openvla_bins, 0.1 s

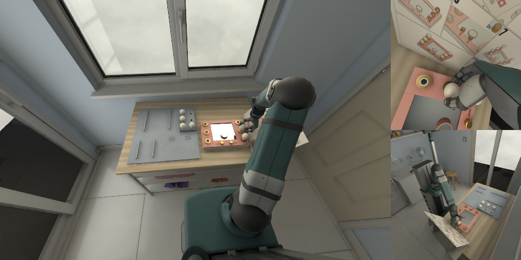R 318 -20 885, -57 33 75, 75 58 31, 39, tips 15 20 124, 24 73 125, 6 74 125. Base. Head -5 52. Camera 1528, 0 -62 -79

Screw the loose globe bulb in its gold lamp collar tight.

128 128 128 128 103 96 113 128 128 128 128 128 128 128 128 128 128 128 128 128 128
